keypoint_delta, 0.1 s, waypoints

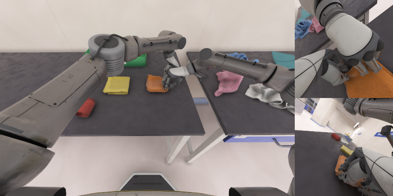R 114 452 482, -36 93 1, -93 -36 0, 4, tips 16 36 134, 26 54 136, 9 58 138, -11 53 132. L 124 455 572, -36 93 -1, -93 -36 -1, 3, tips 16 -37 135, 26 -55 136, 10 -57 136, -11 -51 131. Base. Head 0 49. Camera 482, 0 75 66, 100 0 0

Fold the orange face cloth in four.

R504503500494498499503501499t500502498i499511500m498510498r500514500 L502503500502501501493498501t500499497i499491499m498489499r500477502 B500500500 E500500
